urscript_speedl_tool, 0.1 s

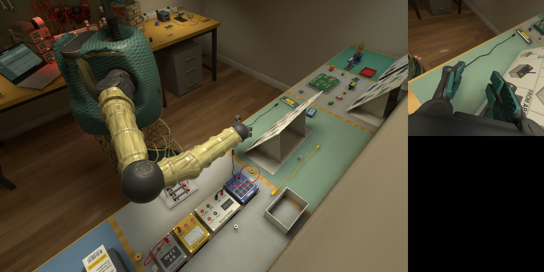R 184 813 791, 24 68 69, 97 -11 -23, 56. Base. Camera 893, -3 73 68, 100 3 0

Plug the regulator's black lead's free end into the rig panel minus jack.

speedl(in_tool([-0.074, -0.070, -0.168, 0.01, 0.54, 0.21]), a=5)
rq_move(127)
set_base([0.000, 0.000, 0.00])
